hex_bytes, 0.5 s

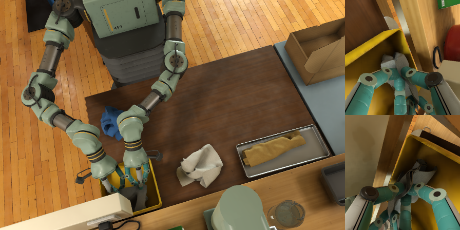R -278 1045 178, 33 67 -66, -4 71 70, 4, tips 0 -5 144, 5 12 146, -7 11 146. L -196 1047 202, 6 67 -74, 33 -71 -62, 2, tips 0 6 146, 5 -10 146, -7 -9 146. Base. Camera 1953, -7 91 42, 100 7 0

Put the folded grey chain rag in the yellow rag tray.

81E8EC7F37407E8805FFF80080080080080080080080080081D70F7EE8DA80F7FDFFD800800800800800800800800800800800800
